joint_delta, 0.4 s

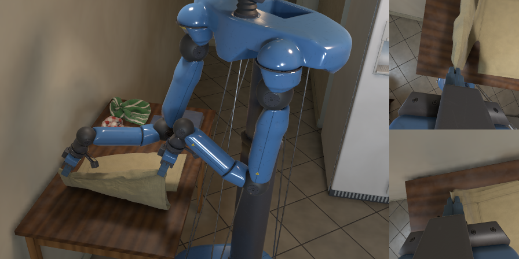R joints 15 13 89 -15 -77 31, 580 -403 936, 35 -35 -87, -71 -71 0, 5. L joints -54 -3 130 -3 -106 7, 312 -80 1035, 26 -26 -93, -71 -71 0, 3. Torso joints 780. Base. Camera 963 1013 2041, -50 -68 -54, -82 58 3

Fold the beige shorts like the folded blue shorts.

R501499502500500498499 L497500503497500502501 B500500500
